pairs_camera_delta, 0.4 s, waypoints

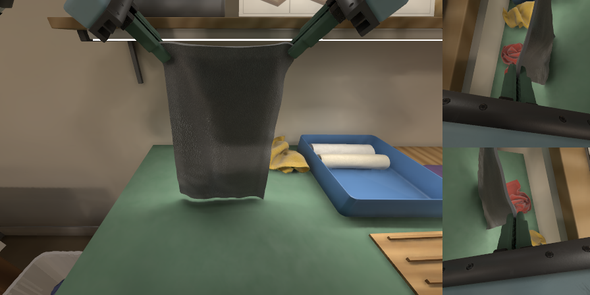R 133 -178 293, -53 37 76, 1 -90 43, 3. L -106 -174 301, 53 37 76, 0 90 -44, 3. Base. Head 0 33. Camera 433, 0 -84 -54

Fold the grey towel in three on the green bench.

R: position x=+1 y=-1 z=+3 rotation rx=+1.8 ry=+0.0 rz=+0.0 grip=-3 | L: position x=+0 y=-1 z=+2 rotation rx=+1.9 ry=+0.0 rz=+0.0 grip=+1 | base forward=+0 left=+0 turn_left=+0.0 | head pan=+0.0 tilt=+0.1
